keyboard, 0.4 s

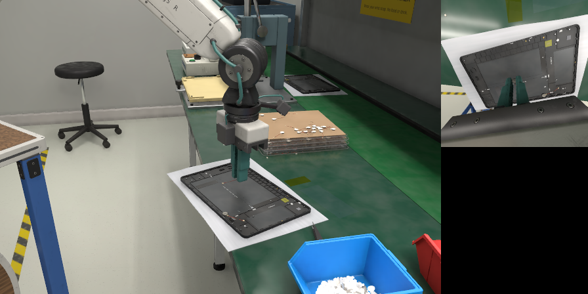R 39 376 699, -1 100 2, 51 2 -86, 8. Camera 418, 0 41 91, 100 0 0

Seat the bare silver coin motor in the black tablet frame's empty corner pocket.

> a15 r1 w72 i1 j1 x2
